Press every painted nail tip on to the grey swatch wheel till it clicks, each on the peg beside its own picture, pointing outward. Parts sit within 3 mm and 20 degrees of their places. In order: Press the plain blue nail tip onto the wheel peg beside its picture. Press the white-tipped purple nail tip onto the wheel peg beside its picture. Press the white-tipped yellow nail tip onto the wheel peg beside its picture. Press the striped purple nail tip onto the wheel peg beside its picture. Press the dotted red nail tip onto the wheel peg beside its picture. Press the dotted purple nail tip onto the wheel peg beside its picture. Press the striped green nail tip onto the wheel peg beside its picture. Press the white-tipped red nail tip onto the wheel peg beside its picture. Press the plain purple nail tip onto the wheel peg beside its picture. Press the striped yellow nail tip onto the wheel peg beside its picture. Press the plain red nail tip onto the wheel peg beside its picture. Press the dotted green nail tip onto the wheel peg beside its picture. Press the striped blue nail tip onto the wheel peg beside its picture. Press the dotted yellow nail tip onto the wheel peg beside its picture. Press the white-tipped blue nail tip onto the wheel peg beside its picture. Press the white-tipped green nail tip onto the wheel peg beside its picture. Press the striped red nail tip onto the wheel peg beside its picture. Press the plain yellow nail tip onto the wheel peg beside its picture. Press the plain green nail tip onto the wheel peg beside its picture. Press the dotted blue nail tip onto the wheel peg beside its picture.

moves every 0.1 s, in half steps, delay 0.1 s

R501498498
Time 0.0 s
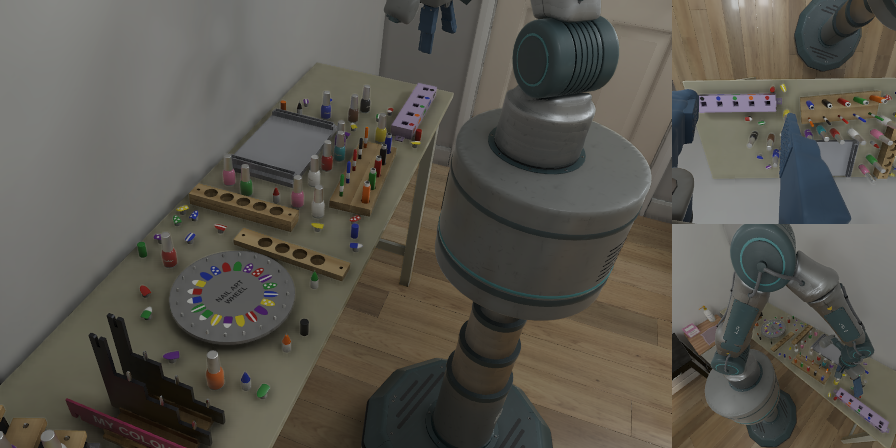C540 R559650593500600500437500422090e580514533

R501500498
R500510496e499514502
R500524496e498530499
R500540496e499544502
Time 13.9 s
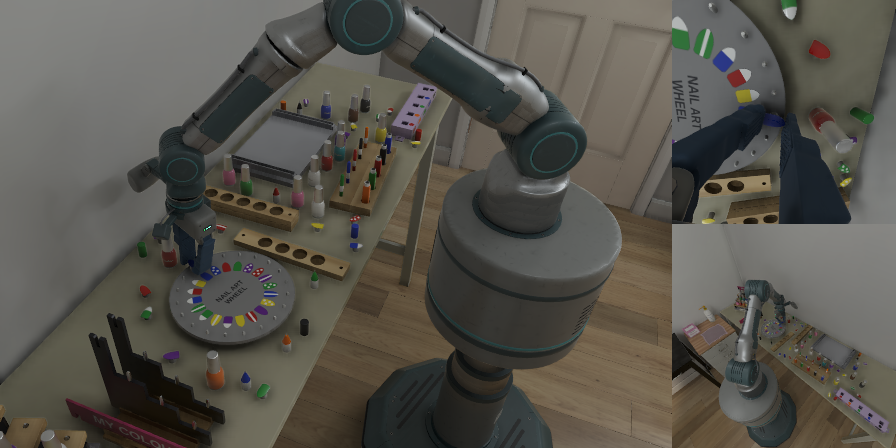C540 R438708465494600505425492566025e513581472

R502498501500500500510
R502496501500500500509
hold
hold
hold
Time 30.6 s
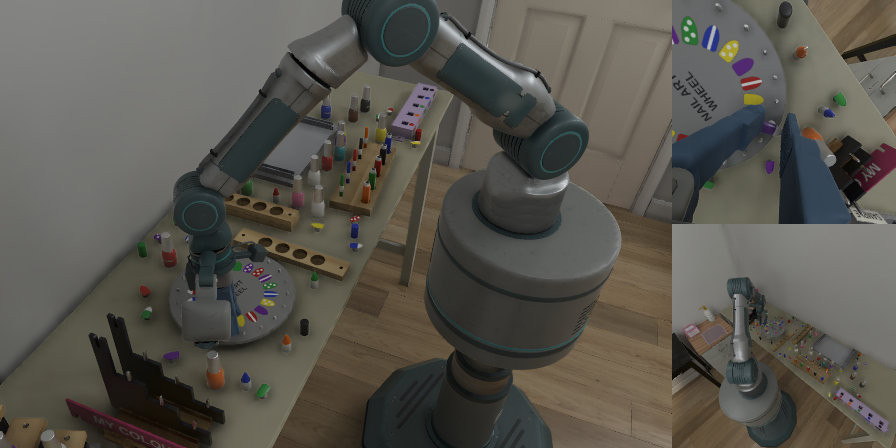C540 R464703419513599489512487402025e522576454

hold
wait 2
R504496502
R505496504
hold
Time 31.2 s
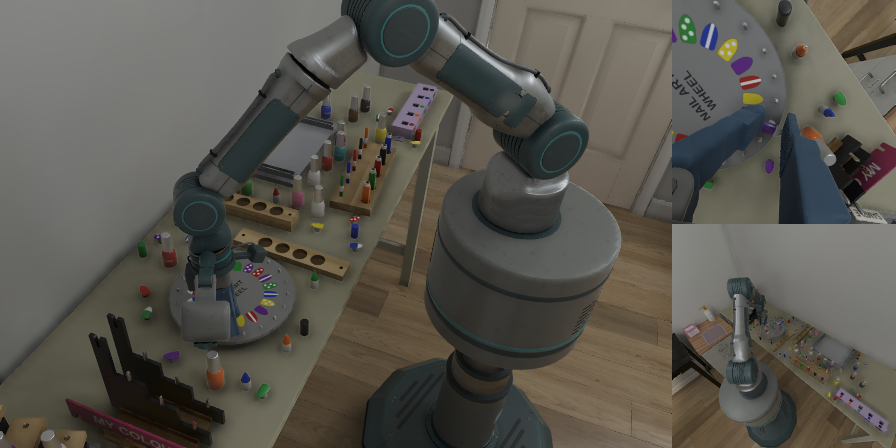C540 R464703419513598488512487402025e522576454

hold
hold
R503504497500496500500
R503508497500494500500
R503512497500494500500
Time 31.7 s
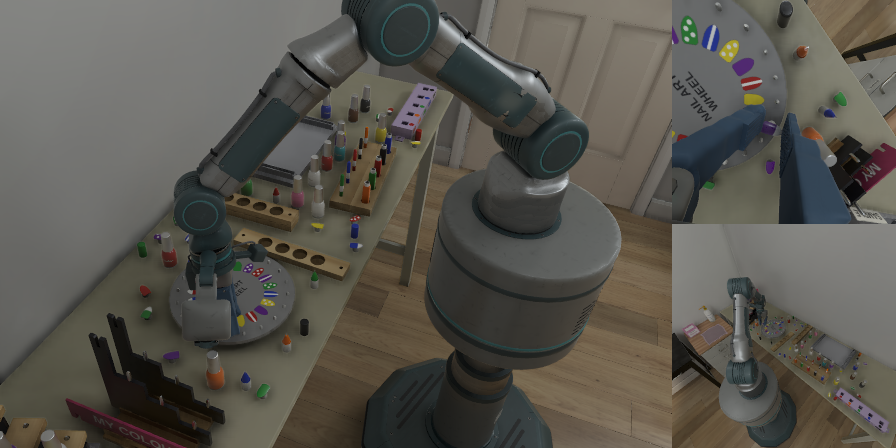C540 R464704419513598488513487402025e522576454

R503510499
R504510502499500502500
R504510502
R505514502
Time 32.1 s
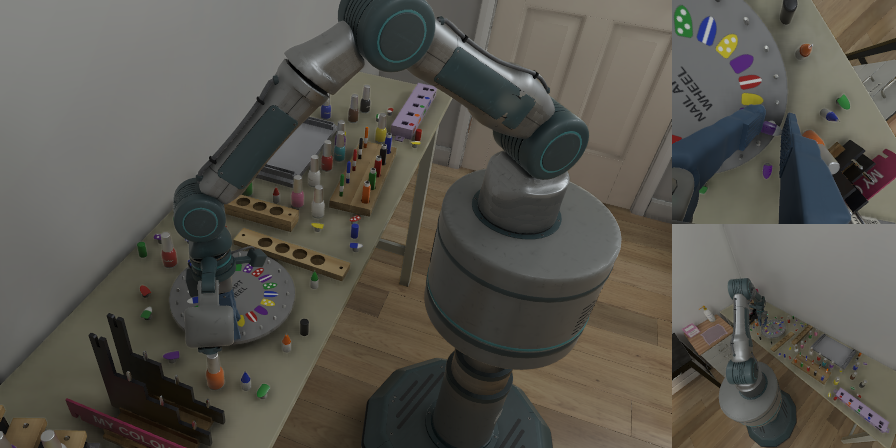C540 R464706419513599489515487402024e521578453

R505516502
R506514501
hold
hold
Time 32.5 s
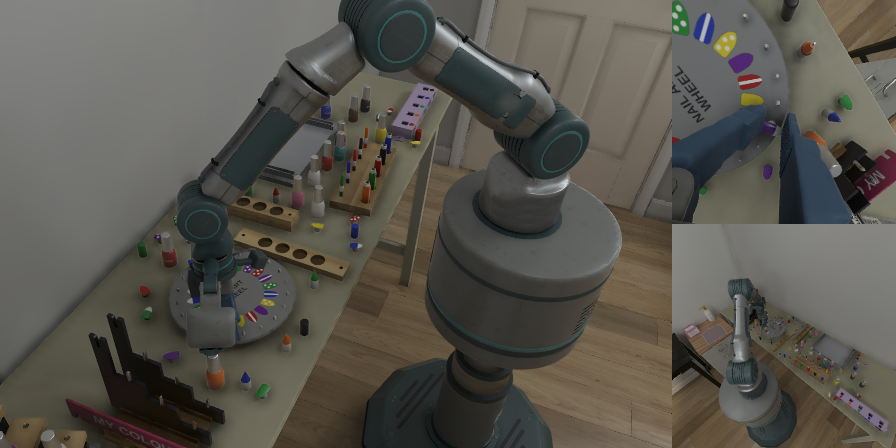C540 R464707419512599488515487402024e521578453

R506508501
R504502500501500498510
hold
hold
hold
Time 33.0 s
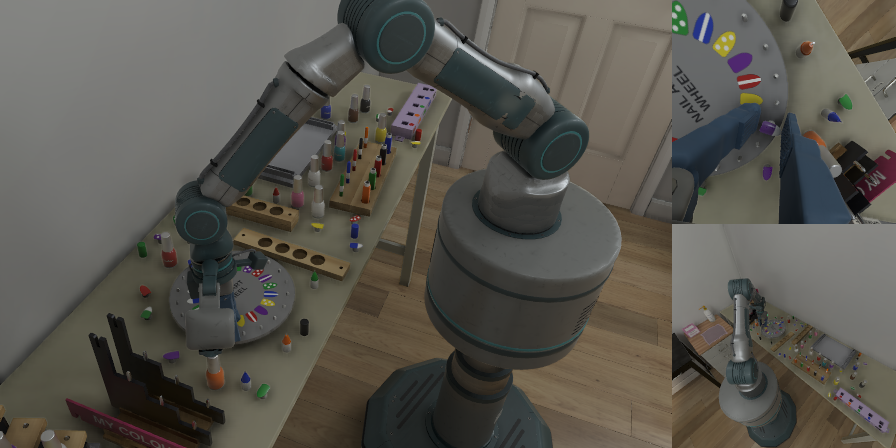C540 R464707418512599489515487402035e521578453

hold
hold
R504492500
R505488498
R503480497
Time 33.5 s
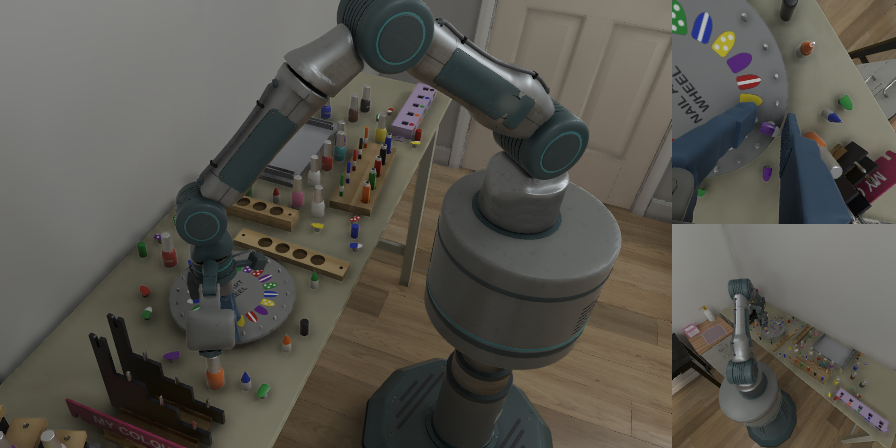C540 R464707419513599489515487402034e521578453

R504476502
R511472529498500499500
R521474560498502499491
R525476589498502499500
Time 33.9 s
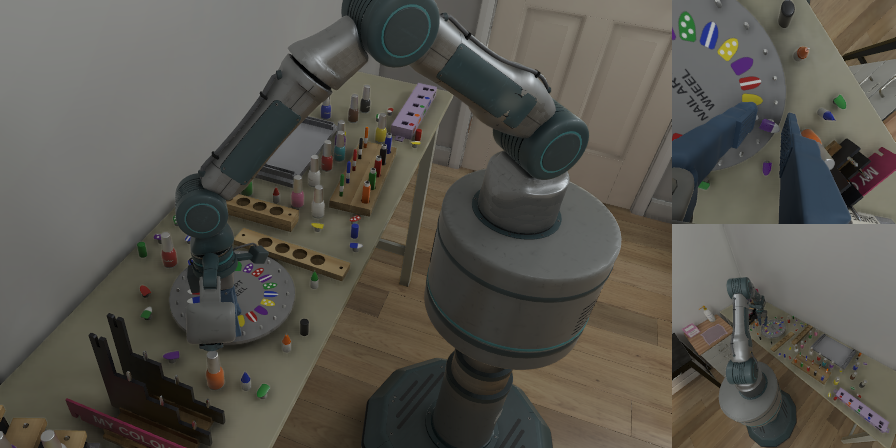C540 R465704420513599488515486402034e522575454

R530480602498502499500
R533484610
R533486610498502499500
R533486610
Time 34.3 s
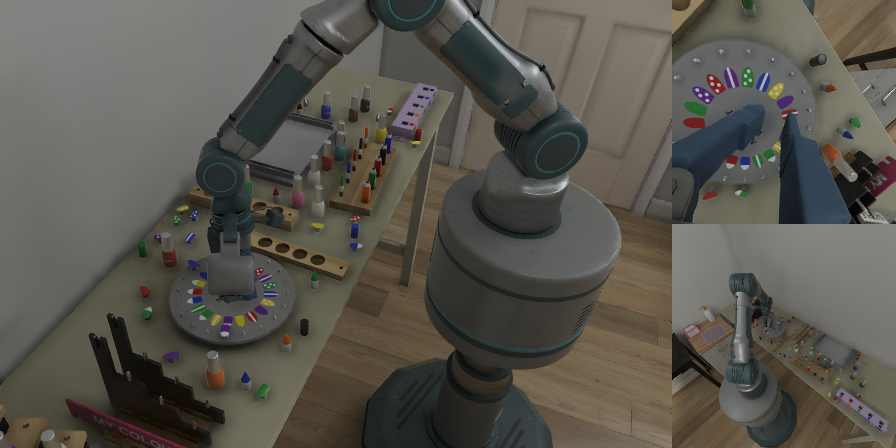C540 R471700440513598486514485402025e526567466

R533484610499502497500
R533484610
R533486610501502498500
R533486610500502500500
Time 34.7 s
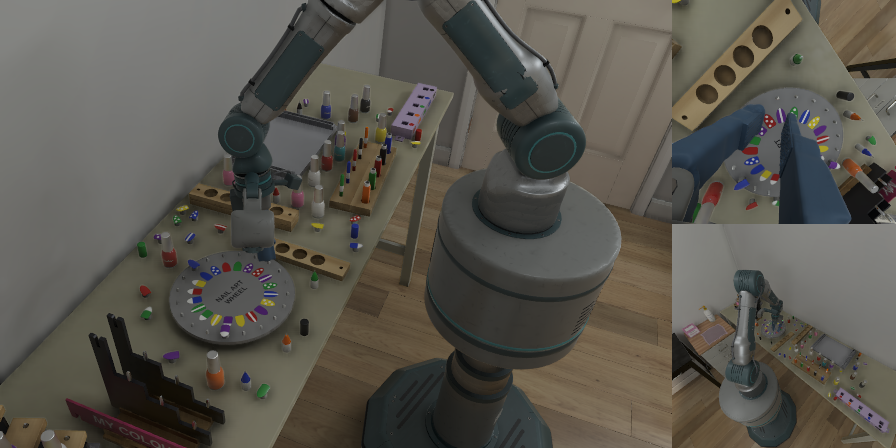C540 R477697463513598484512483402025e530561478

R533486610498502499500
R532484612
R532486612501502498500
R531486609501502498500
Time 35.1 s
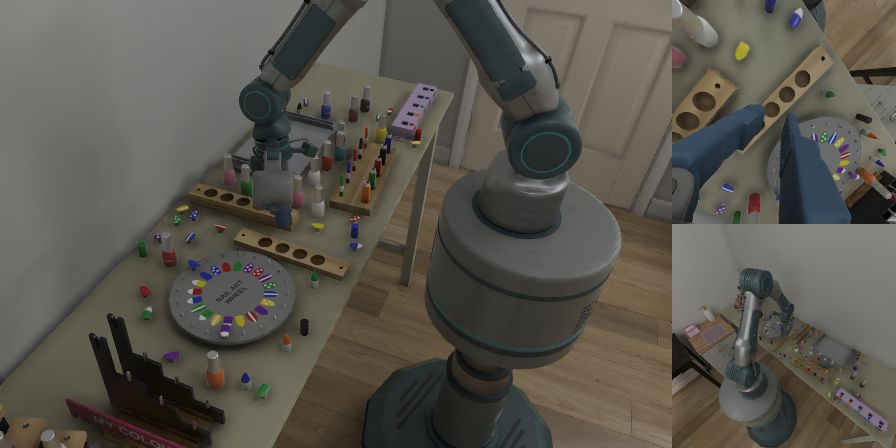C540 R483695485513598482511481402025e535558491

R531486609499502497500
R532486612
R532488612501502498500
R532492612500502500500
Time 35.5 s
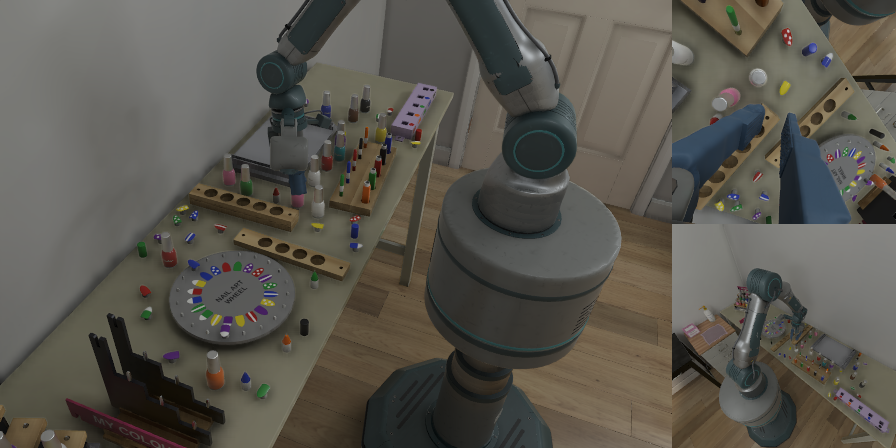C540 R489692508514597481509480403025e539556502

R532494612498502499500
R532496612499502497500
R532496612
R531496611501502498500
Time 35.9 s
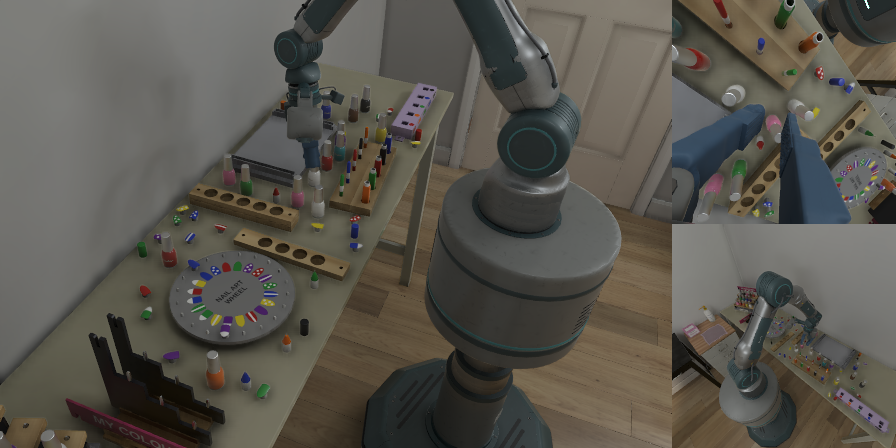C540 R496691531514597479508478403025e542557514

R532496612
R532498612501502498500
R532496612501502498500
R531498611498502499500
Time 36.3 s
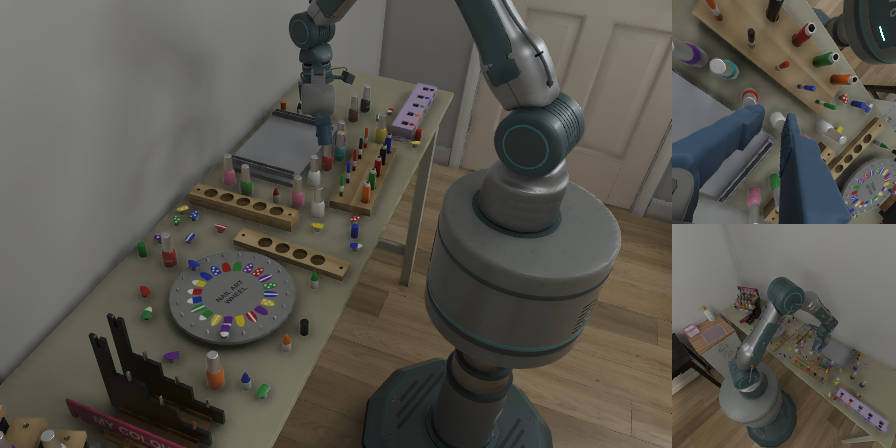C540 R502691554514597478506477403025e545561526

R531498609498502499500
R531500609
R531504609501502498500
R530516604501502498500
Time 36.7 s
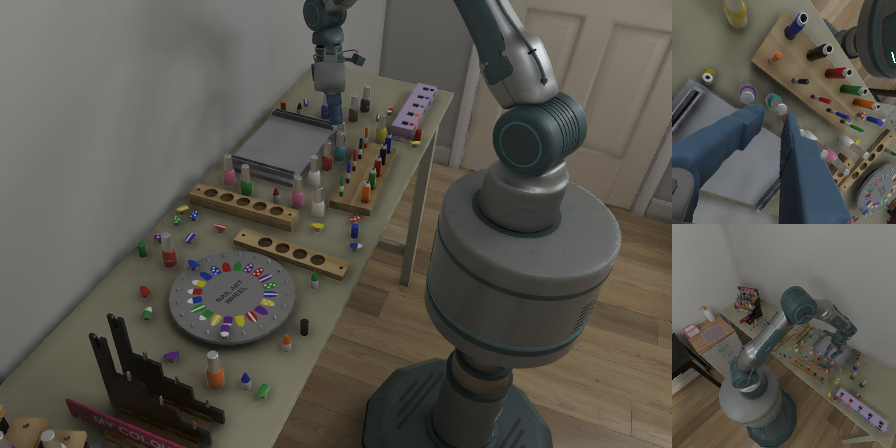C540 R509691577514596476505475403025e548567538

R527532594501502498500
R522556576
R517574558
R510572535501500498500
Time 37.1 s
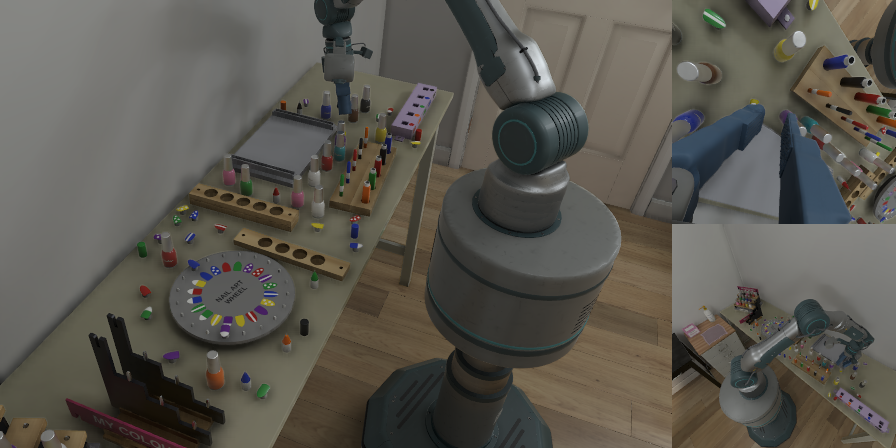C540 R514697596515596475503474403025e549578551

R505554518
R500528504502500501500
hold
hold
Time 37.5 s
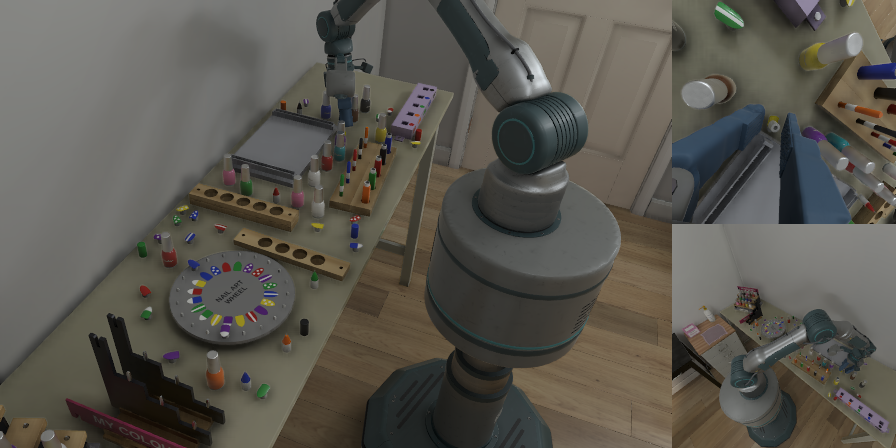C540 R516709602516595475503474404025e548587557

R501496498
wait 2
R500498496
R498498495
hold
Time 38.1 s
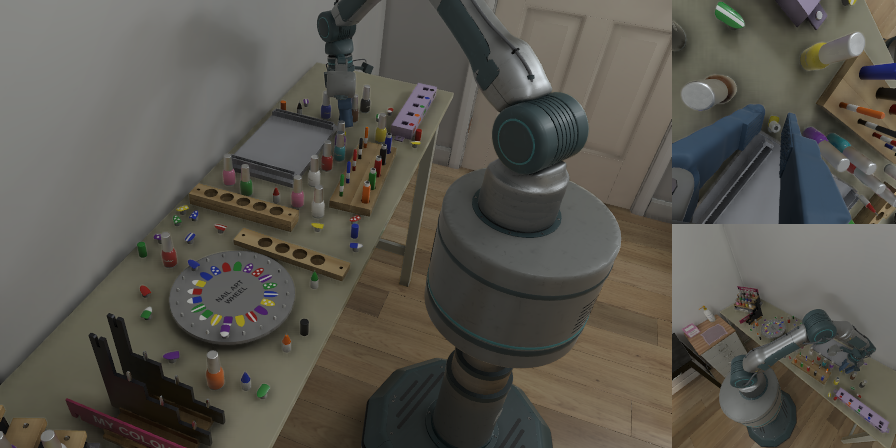C540 R516709602515596475503474403025e548587557

hold
hold
R502516492500502500500
R502532486500504500497
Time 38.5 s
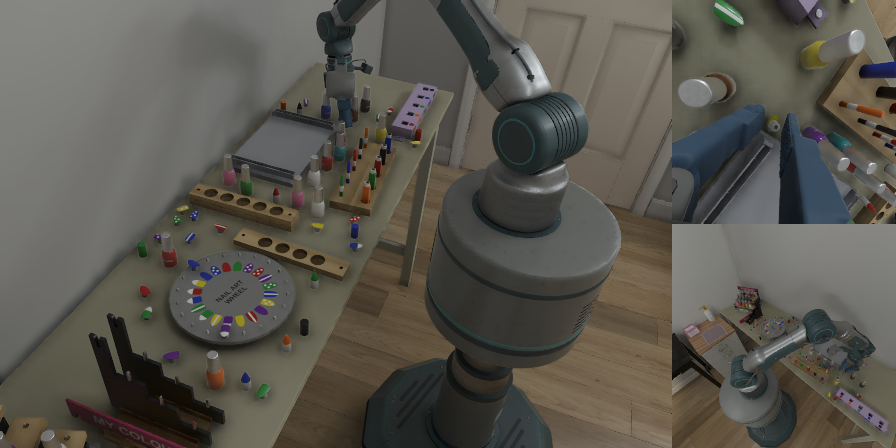C540 R515710602515596475503475403025e548587557

R501532487500504500500
R499514497
R500502500
hold
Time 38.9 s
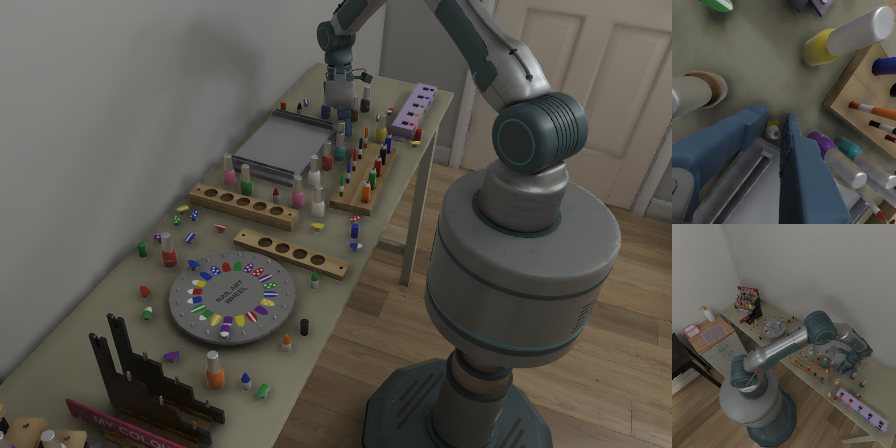C540 R515715601515596475501474403022e547589558

hold
R499498497500500500487
hold
hold
hold
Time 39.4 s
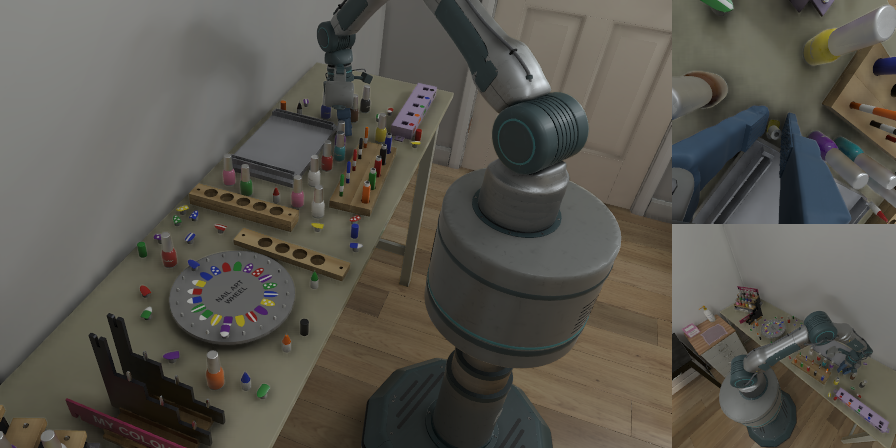C540 R515715601515596475501474403014e547590558

hold
hold
R499458488502496501500
R497420479501492503500
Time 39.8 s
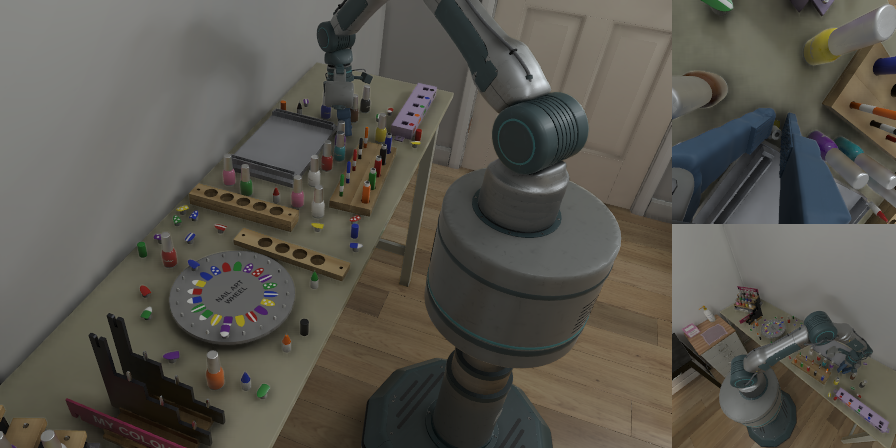C540 R515715600515596475501474403013e547590558

R493392468502486505500
R490400456500482504500
R482424434501472507500
R476454414502462510500
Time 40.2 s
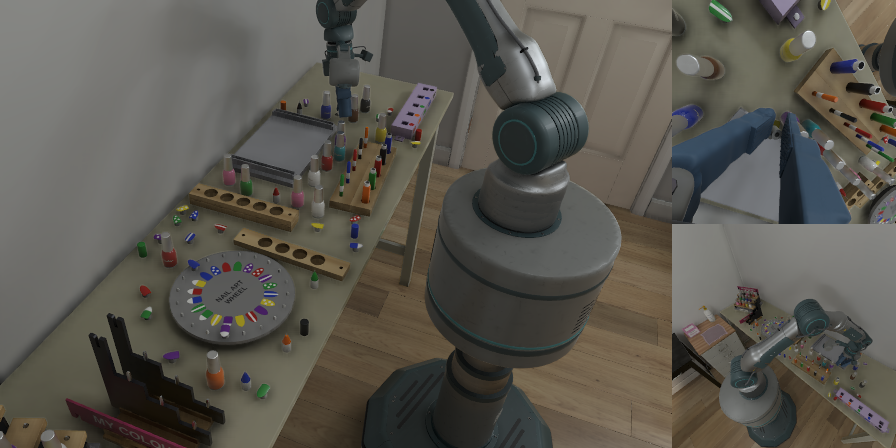C540 R514695593514597478513476404013e550576549

R471478399502454510500
R470492394502450510500
R467500390503448512500
R468500388503448512500
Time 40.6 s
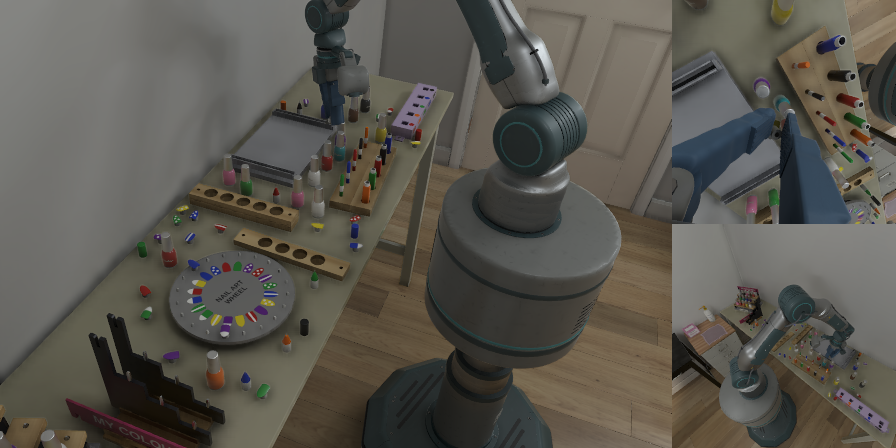C540 R507692573513598485545480413013e549564535

R469500389504448511500
R468500393503448508500
R468500393504448506500
R467500395504448506500
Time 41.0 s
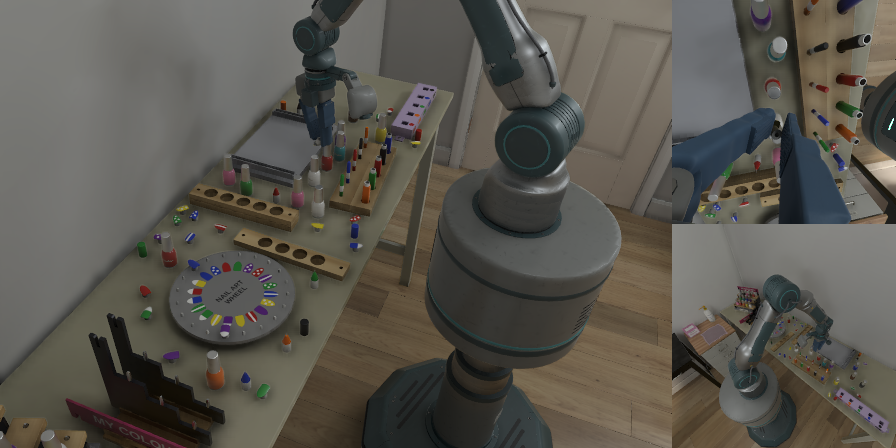C540 R500692551511599493576487436013e546558521

R467500395506448507500
R465500394505446504500
R465500394505446502500
R465504394505448502500
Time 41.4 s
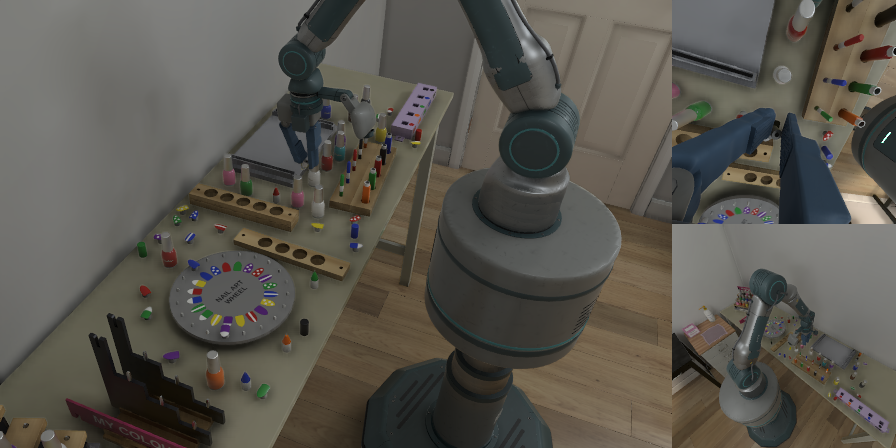C540 R493693529509600501595492468013e544554508

R464506396505448502500
R465510398506448501500
R463512397505448498500
R463512397505448498500
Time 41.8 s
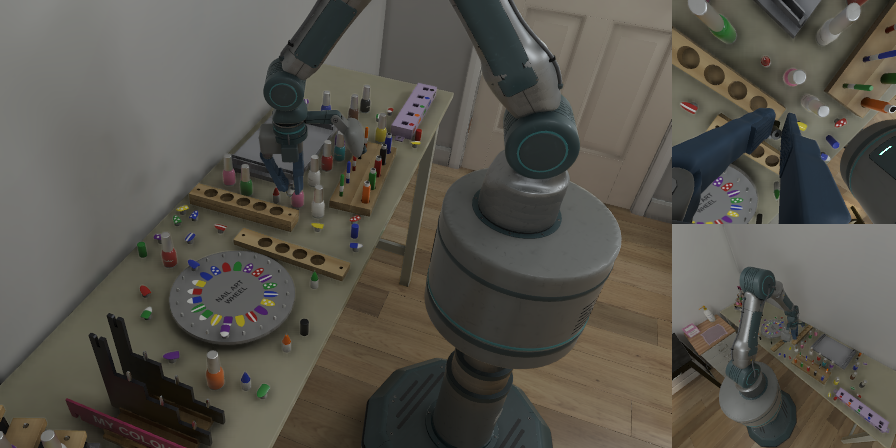C540 R485695507506599509600493505013e539555494

R462510397505448498500
R462508397508448497500
R462508397509448495500
R462510397507448494500
